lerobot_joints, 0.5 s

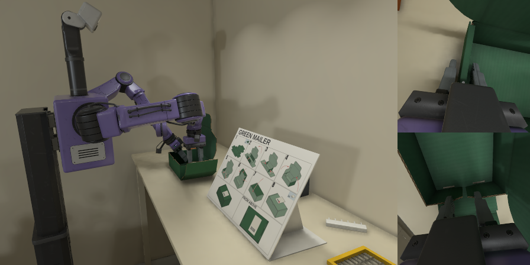R joints 98 21 72 90 -56 -89 10, 506 -38 81, 1 1 -100, 99 -12 1, 41. L joints 122 31 28 114 -122 -38 109, 550 187 33, 55 -7 -83, -13 -99 0, 30. Torso joints 823. Base. Camera -21 -1144 476, 44 88 -21, 89 -45 -4
{"right_j1.pos": 98.5, "right_j2.pos": 21.4, "right_j3.pos": 72.1, "right_j4.pos": 90.3, "right_j5.pos": -56.3, "right_j6.pos": -88.9, "right_j7.pos": 9.7, "right_grip.pos": 44, "left_j1.pos": 122.4, "left_j2.pos": 31.2, "left_j3.pos": 27.7, "left_j4.pos": 114.1, "left_j5.pos": -122.0, "left_j6.pos": -37.5, "left_j7.pos": 108.9, "left_grip.pos": 32, "t1.pos": 822.7, "forward.pos": 0.0, "left.pos": 0.0, "turn_left.pos": 0.0}

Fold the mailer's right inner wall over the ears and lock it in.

{"right_j1.pos": 105.1, "right_j2.pos": 24.0, "right_j3.pos": 70.1, "right_j4.pos": 92.6, "right_j5.pos": -49.9, "right_j6.pos": -89.9, "right_j7.pos": 24.2, "right_grip.pos": 14, "left_j1.pos": 125.3, "left_j2.pos": 18.7, "left_j3.pos": 25.6, "left_j4.pos": 105.9, "left_j5.pos": -77.8, "left_j6.pos": -35.1, "left_j7.pos": 76.6, "left_grip.pos": 77, "t1.pos": 822.3, "forward.pos": -0.1, "left.pos": 0.0, "turn_left.pos": 0.0}
